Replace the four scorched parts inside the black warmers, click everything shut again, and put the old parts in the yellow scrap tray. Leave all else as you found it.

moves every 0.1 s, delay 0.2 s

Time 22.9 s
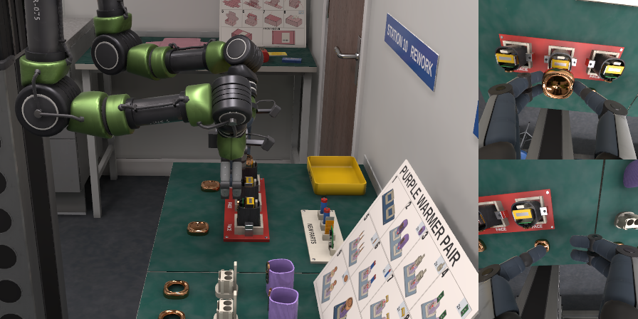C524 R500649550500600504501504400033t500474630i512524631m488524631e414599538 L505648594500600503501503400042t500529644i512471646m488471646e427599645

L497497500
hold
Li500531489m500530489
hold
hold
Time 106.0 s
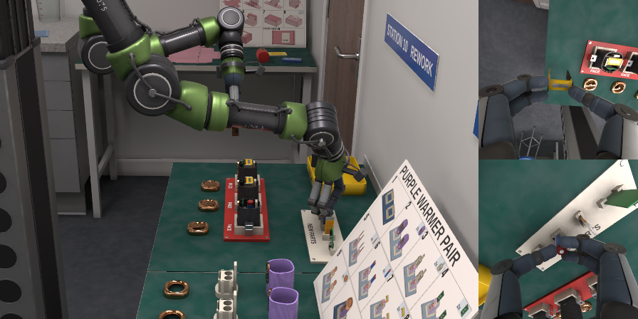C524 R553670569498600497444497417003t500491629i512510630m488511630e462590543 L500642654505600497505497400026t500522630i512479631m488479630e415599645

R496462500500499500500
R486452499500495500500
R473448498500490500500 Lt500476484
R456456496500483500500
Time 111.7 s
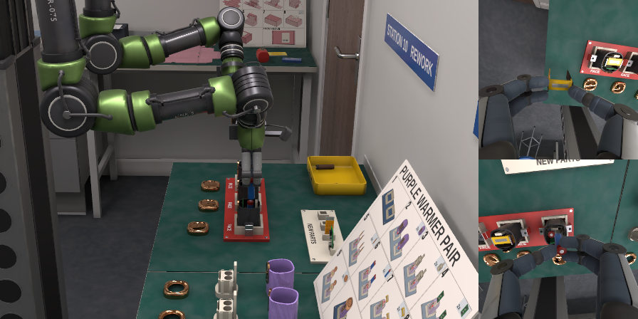C524 R511651566504600496502496400003t500491629i512510630m488511630e423599537 L500642654505600497505497400026t500522630i512479631m488479630e415599645

R497515500
R499514500
R499512500
R499509500
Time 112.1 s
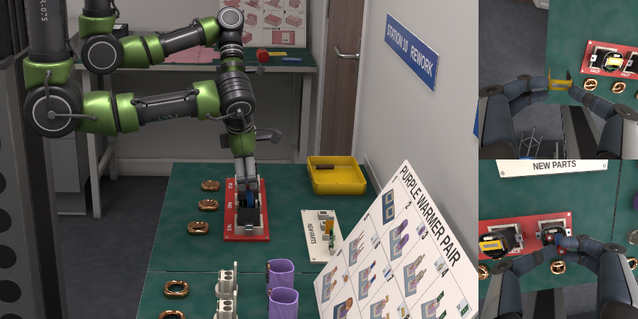C524 R509656566515598490501490401003t500491629i512510630m488511630e417599536 L500642654505600497505497400026t500522630i512479631m488479630e415599645

R499506500
R498503500
R498502500500500502500
R500501500500500506500
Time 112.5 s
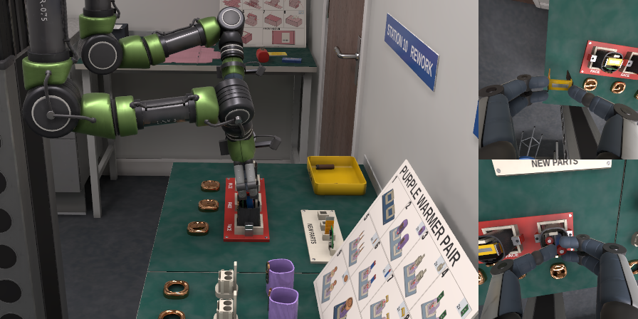C524 R510659566516598490500489401003t500491629i512510630m488511630e416599536 L500642654505600497505497400026t500522630i512479631m488479630e416599645

R503500499500500511500
R505501499500501513500
R505501500500500513500
R503500500500500510500
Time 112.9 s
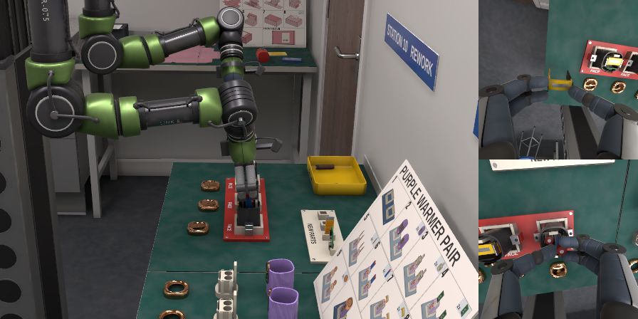C524 R510660566511599490501490401003t500491629i512510630m488511630e419599537 L500642654505600497505497400026t500522630i512479631m488479630e416599645

hold
hold
hold
hold
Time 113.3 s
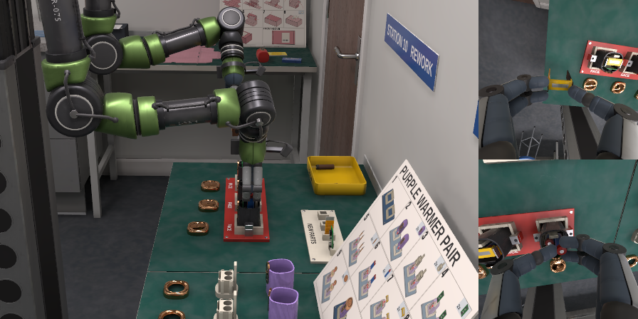C524 R511660566499599490502490401003t500491629i512510630m488511630e427599538 L500643654505600497505497400026t500522630i512479631m488479630e415599645

Li500519490
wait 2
R499500500
R499502500
R499505500
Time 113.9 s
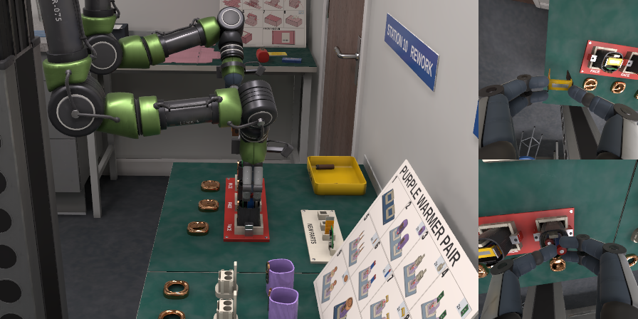C524 R511660566498599490502490401003t500491629i512510630m488511630e427599538 L500642654505600497505497400026t500522630i512479631m488479630e415599645

R499506500
R500505500
hold
hold
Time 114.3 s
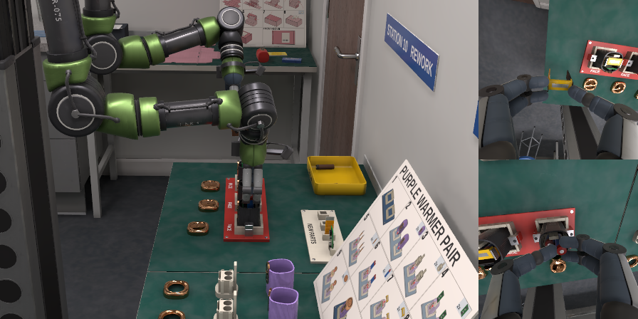C524 R511662566498599490502490401003t500491629i512510630m488511630e427599538 L500642654505600497505497400026t500522630i512479631m488479630e415599645

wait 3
R499500499
hold
Rt500501499i500499499m500499499
Rt500496500i500503500m500502500
